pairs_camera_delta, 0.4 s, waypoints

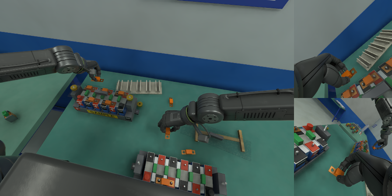R 84 127 533, 0 57 82, -99 -13 9, 13, tips 12 26 104, 20 51 105, 6 52 105, -8 35 47, -18 35 43. L -236 -97 623, -1 57 82, -16 81 -57, 13, tips 13 -26 105, 20 -52 105, 5 -52 106, -8 -35 47, -18 -35 43. Base. Head 12 55. Camera 1470, 0 -57 -82

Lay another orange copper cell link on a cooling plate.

R: position x=+5 y=+15 z=-23 rotation rx=-0.2 ry=-11.0 rz=-15.8 grip=-13 thumb thumb_x=+1 thumb_y=+13 thumb_z=-4 index index_x=-1 index_y=-6 index_z=-2 middle middle_x=+0 middle_y=-5 middle_z=-2 ring ring_x=+0 ring_y=+0 ring_z=+0 little little_x=+0 little_y=+0 little_z=+0 | L: position x=+30 y=+27 z=-31 rotation rx=+0.1 ry=+11.4 rz=+15.6 grip=-13 thumb thumb_x=+1 thumb_y=-13 thumb_z=-4 index index_x=-1 index_y=+6 index_z=-2 middle middle_x=+0 middle_y=+8 middle_z=-3 ring ring_x=+0 ring_y=+0 ring_z=+0 little little_x=+0 little_y=+0 little_z=+0 | base forward=+0 left=+0 turn_left=+0.0 | head pan=+0.2 tilt=+0.0
